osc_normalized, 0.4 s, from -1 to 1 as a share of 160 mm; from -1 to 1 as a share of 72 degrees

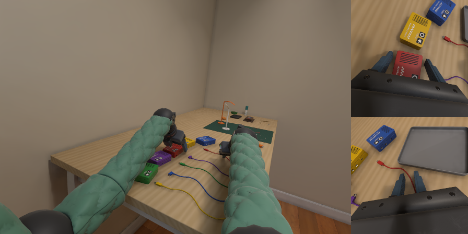R 1146 55 17, 66 39 -64, 51 -86 1, 24. L 1054 272 23, 65 6 -75, 10 -100 1, 84. Camera 346 -148 360, 83 51 -23, 54 -83 9

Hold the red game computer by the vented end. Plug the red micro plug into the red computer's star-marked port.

[0.004, 0.004, -0.010, 0.000, 0.000, 0.000, 1.00, 0.005, 0.001, -0.007, 0.000, 0.000, 0.000, 0.20]
